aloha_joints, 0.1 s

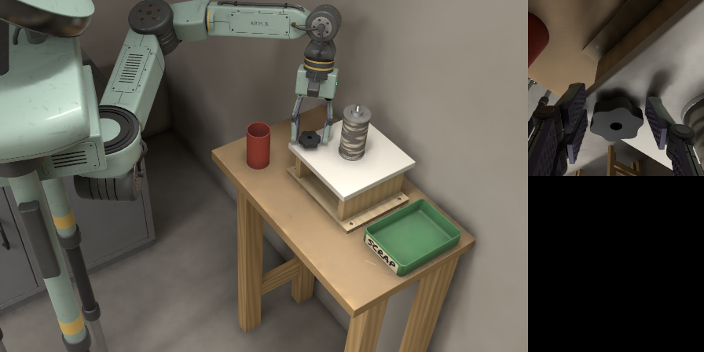R joints -72 105 82 97 -123 -95 -92, 668 121 912, -14 -28 -95, 90 -44 0, 54. Torso joints 589. Base. Camera 253 -955 1897, 20 69 -70, 97 -26 2
[-1.257, 1.825, 1.440, 1.694, -2.155, -1.659, -1.609, 0.45, 0.589, 0.000, 0.000, 0.000]

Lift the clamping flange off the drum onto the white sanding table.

[-1.250, 1.867, 1.419, 1.668, -2.189, -1.688, -1.592, 0.49, 0.589, 0.000, 0.000, 0.000]
